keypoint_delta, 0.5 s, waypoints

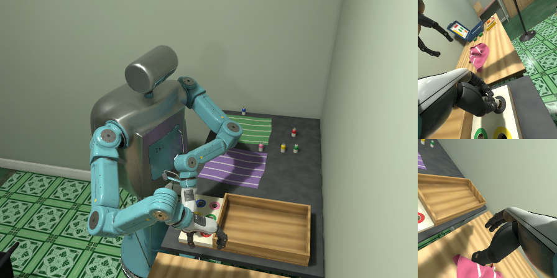R -40 862 661, 0 100 0, 100 0 6, 65, tips 15 7 125, 21 87 125, 4 87 125. L -108 995 867, 0 100 0, -17 0 98, 14, tips 15 -33 124, 21 -60 125, 4 -63 125. Base. Camera 1072, -2 58 81, 100 4 0

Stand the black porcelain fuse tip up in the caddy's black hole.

R500500500495500500504500500t500501500i500501500m500501500 L500520499503500488498500514t500492498i500503499m500505498 B500500500
